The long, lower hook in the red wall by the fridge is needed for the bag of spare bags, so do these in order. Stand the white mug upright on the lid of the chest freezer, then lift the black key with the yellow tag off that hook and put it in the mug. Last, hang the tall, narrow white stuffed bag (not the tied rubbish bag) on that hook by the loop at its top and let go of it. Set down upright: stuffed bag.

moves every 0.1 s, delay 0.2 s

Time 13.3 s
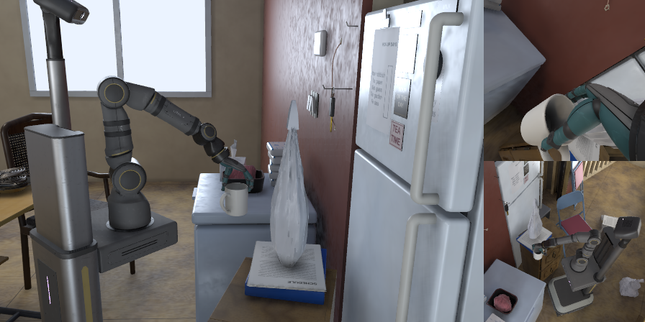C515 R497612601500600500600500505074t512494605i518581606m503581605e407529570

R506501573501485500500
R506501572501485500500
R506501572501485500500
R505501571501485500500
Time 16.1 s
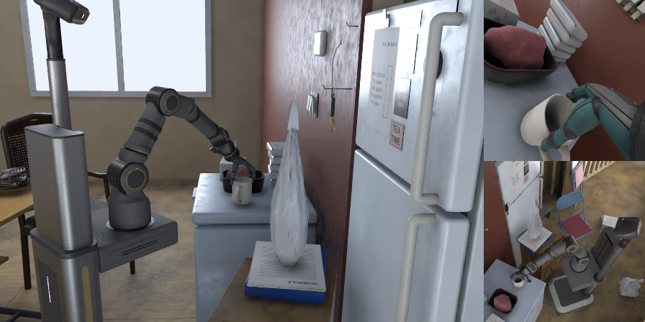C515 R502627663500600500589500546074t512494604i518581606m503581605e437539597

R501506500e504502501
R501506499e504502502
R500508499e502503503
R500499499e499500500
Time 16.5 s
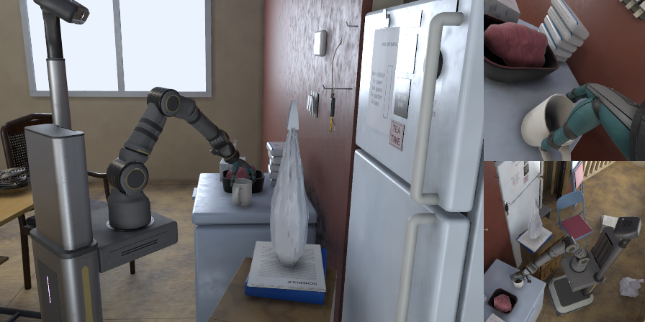C515 R502629663500600500589500546074t512494604i518581606m503581605e438540597

Re499500499
hold
R500499500t501525503m501485500
hold
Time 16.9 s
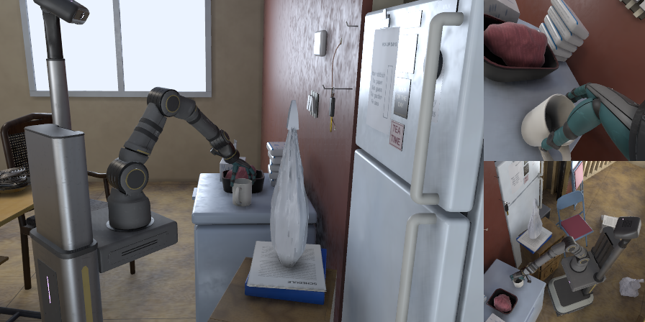C515 R502629663500600500589500546074t511494604i518581606m503581605e438540597

hold
R500500499t500516503i499491501m501491500
Rt500503501i500498501m500498500
Rt500501500i500501500m500501500
Rt500501500i500501500m500502500
Rt500499500i500501500m500502500
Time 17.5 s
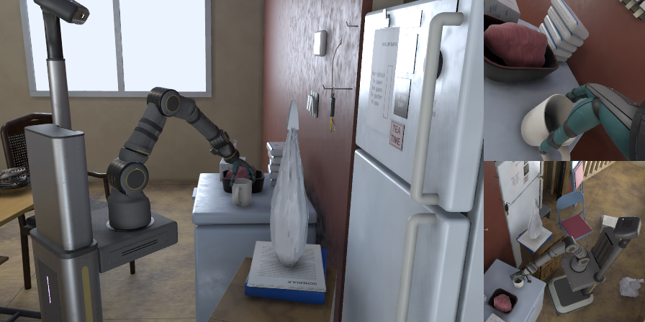C515 R502628663500600500589500546078t512491604i518582606m504582606e438540597

R501500500i500502500m500502500
Rt500493497i500507497m500509498
Rt501490495i500511495m500511497
hold
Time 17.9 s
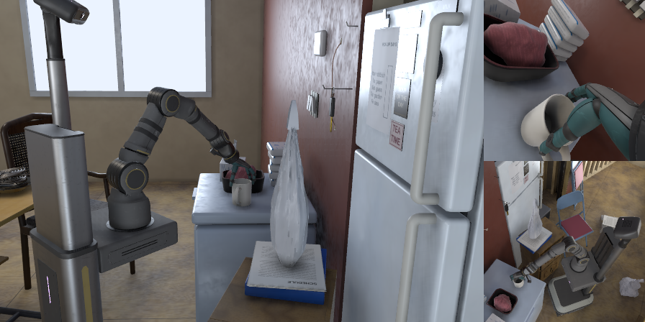C515 R502629663500600500589500546081t512490603i518585605m503584606e438540597

Rt501497498i500507496
Rt500501500
Ri500503498
Rt500502501i500503498
Ri500503498
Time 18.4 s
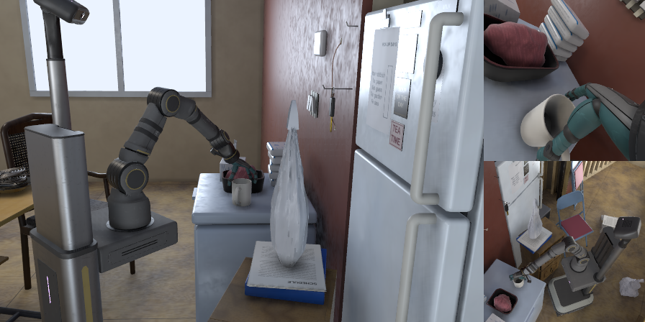C515 R502629663500600500589500546081t513484600i518592603m503595603e438540597

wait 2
R500488500
R501474499t500502502i500496502m500497502
R505458495497500497500t500507503i500493502m500491502
R511449489492499495500t500511504m500488502
R518445482487499492500t500506502i500497501m500495501
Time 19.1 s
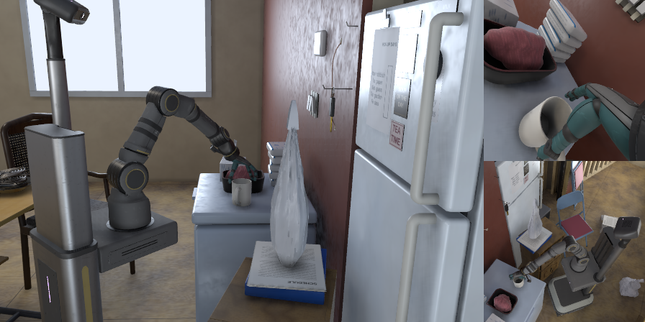C515 R502626663500600500589500546081t513485601i518591603m503594603e438539596

R523446476483498490500i500497500m500497501
R526448473480498488500m500498500
R527449471479498487500m500497500
R528449471478498486500t500503501m500501500
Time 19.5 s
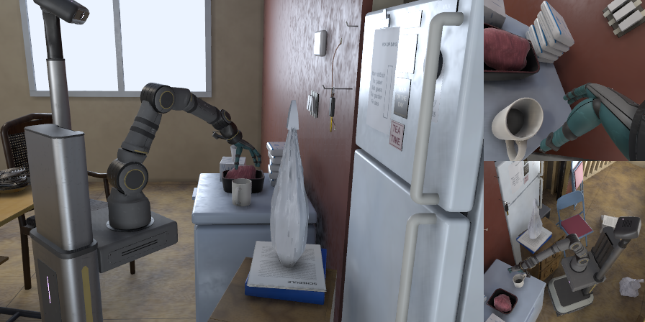C515 R508607657509599486588499548079t513493604i517584605m503585605e435536592

R528449471479498486500m500499500
R528449471479498487500
R528450471479498487500t500502500
R529451470479498487500
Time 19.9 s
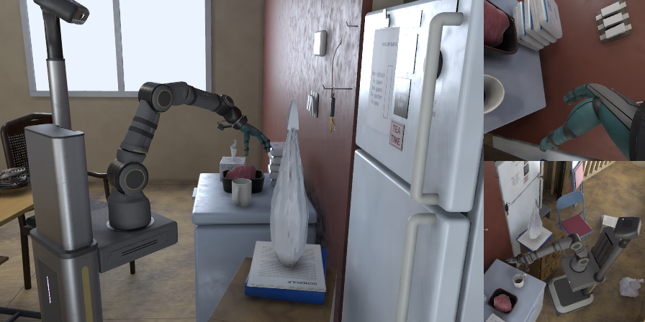C515 R517590647524590464586497550076t513494605i517582605m503584605e433535591

R529452470479498486500i500497500m500497500
R530453469479498486500t500506500i500494500m500495500
R530453469478498486500t500510500m500495500
R531454468478498487500t500504500i500495500m500495500
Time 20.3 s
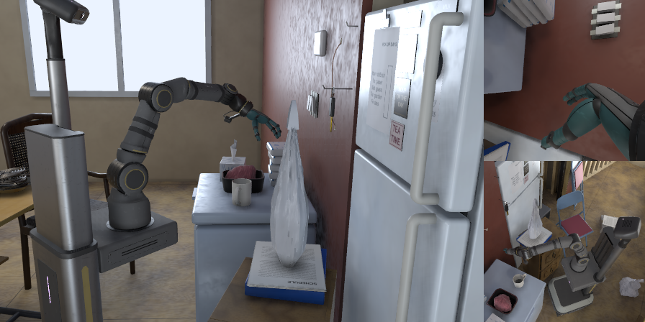C515 R526574637537575445585497553072t513496605i517581605m503581605e433535591

R531454468478498487500t500503499i500495500m500495500
R531455467479498487500t500499500i500498500m500499500
R532456467479498486500t500508500i500495500m500498500
R532456466479498486500t500502500i500499500m500498500
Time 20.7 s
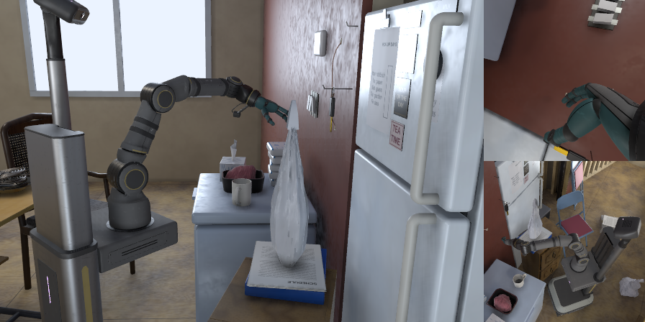C515 R537558626548554431583498556059t513503604i517574605m504575605e435536591

R532457466479498486500t500507500i500495500m500497500
R530459468480498487500t500499500i500501500m500498500
R527464472483498489500
R522471477486499491500
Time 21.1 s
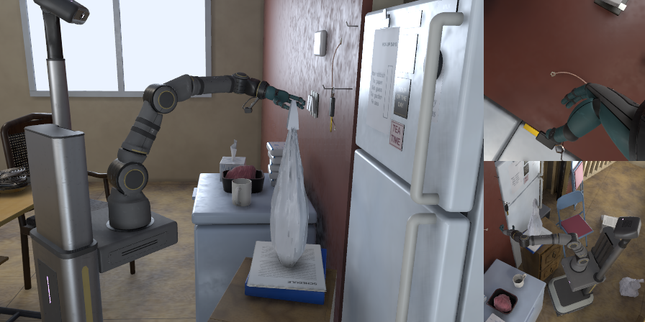C515 R547543615556529422582499558052t513508605i517571605m504573605e436536590

R516479483490499494500
R509487490493499496500
hold
hold
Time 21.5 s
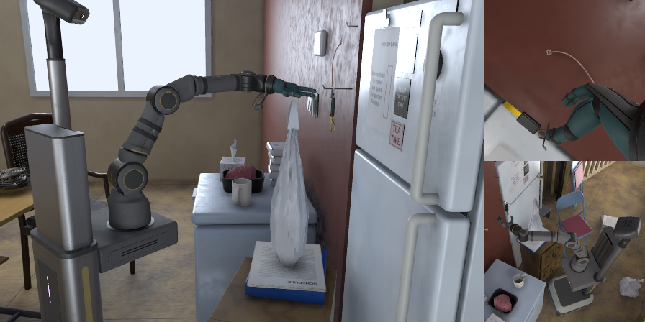C515 R554534607559511420581500559054t513506605i517573605m504573605e439537590

hold
R501500500
hold
R504501496t500504500i500495500m500495500
R509503489
R515505481
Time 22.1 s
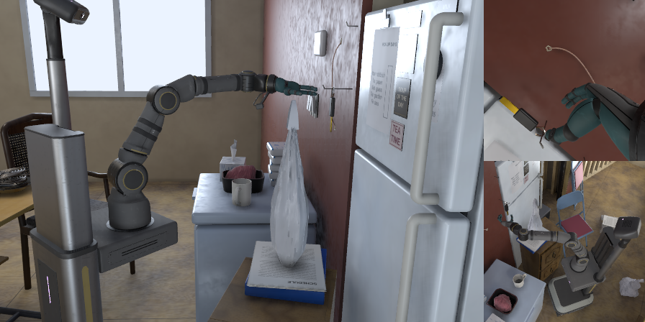C515 R554533607559508420580500560054t513506605i517573605m504573605e439537589

R519507475m500499500
R521507473t500510499i500493500m500497500
R522508472t500501500i500499500m500499500
R521507473t500508499i500495499m500496499
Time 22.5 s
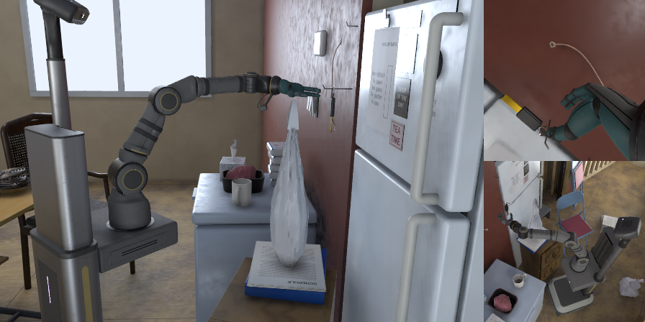C515 R558534602559509420580500559046t513510605i517568605m504568605e440538589

R519506475t500497500i500503500m500501500
R517505478t500497500
R514503481
R513502483
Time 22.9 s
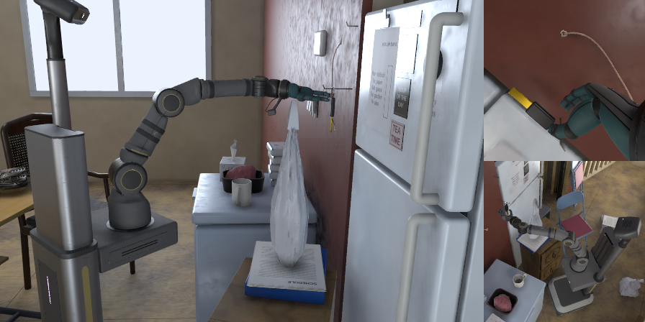C515 R564536594559509420580500559037t513515604i517564605m504566605e444539587

R511502484
R509501488
R506501493
R503500497
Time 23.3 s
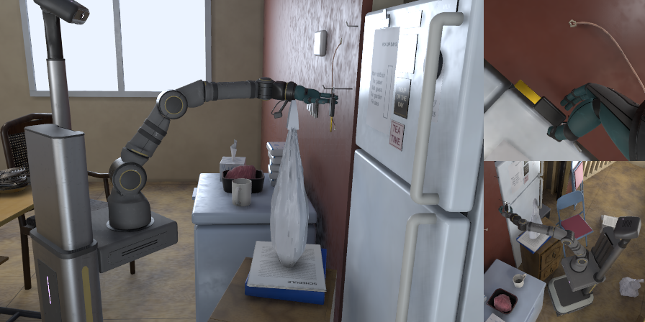C515 R569537587559509420580500559043t513511604i517567605m504568605e446540586

hold
hold
hold
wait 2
R500500501
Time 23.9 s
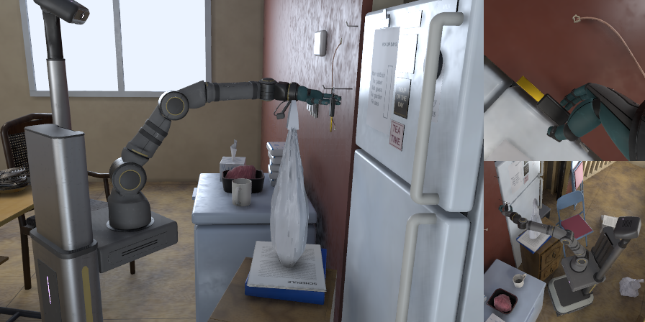C515 R571538585559509420580500560044t513511604i517567605m504568605e447541585

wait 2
Rt500505500i500495500m500495500
hold
Rt500505500m500495500
Rt500505500i500495500m500495500
Rt500504500i500495500m500495500
Rt500504500i500495500m500495500
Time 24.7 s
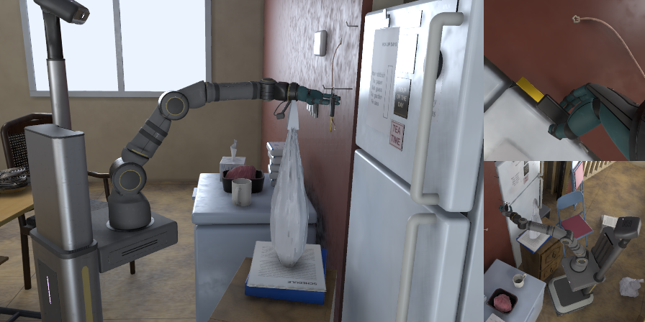C515 R571538586559509420580500560036t513515604i517563605m504564605e447541586

Rt500504500i500495500m500495500
Rt500504500i500495500m500495500
Rt500504500i500495500m500495500
Rt500505500i500495500m500495500
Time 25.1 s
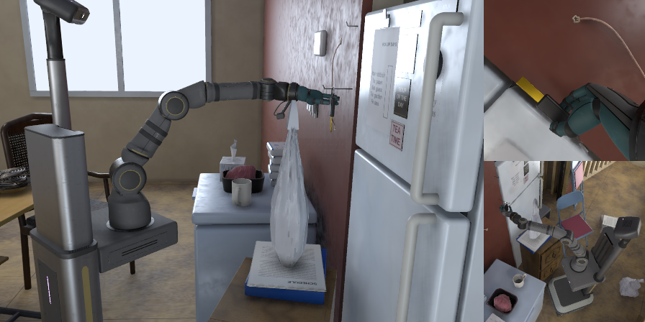C515 R571538586559509420580500560025t513520605i517557605m504557605e447541586

Ri500495500m500495500
Rt500505500i500495500m500495500
Rt500505500i500494500m500495500
Rt500503500i500494500m500495500
